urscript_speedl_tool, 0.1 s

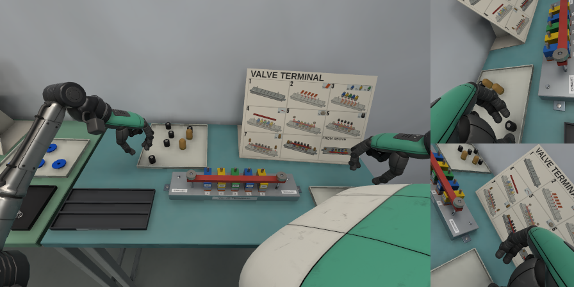R 383 375 318, 0 100 0, -51 0 86, 37, tips 15 21 124, 23 73 125, 6 72 125, -10 40 66, -21 39 60. L -202 418 420, 1 100 -2, -76 -1 -65, 23, tips 16 -29 123, 24 -67 125, 6 -67 124, -10 -41 65, -21 -39 58. Base. Camera 535, 3 68 73, 100 -4 0

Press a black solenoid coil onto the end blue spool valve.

speedl(in_tool([0.000, 0.000, 0.000, 0.00, 0.00, 0.00]), a=5) # right
rq_move(158) # right
set_thumb([0.000, 0.000, 0.000]) # right
set_index([0.000, 0.000, 0.000]) # right
set_middle([0.000, 0.000, 0.000]) # right
set_ring([0.000, 0.000, 0.000]) # right
set_little([0.000, 0.000, 0.000]) # right
speedl(in_tool([-0.105, -0.101, 0.086, 0.06, 0.02, 0.51]), a=5) # left
rq_move(171) # left
set_thumb([0.000, 0.000, 0.000]) # left
set_index([0.000, 0.000, 0.000]) # left
set_middle([0.000, 0.000, 0.000]) # left
set_ring([0.000, 0.000, 0.000]) # left
set_little([0.000, 0.000, 0.000]) # left
set_base([0.000, 0.000, 0.00])
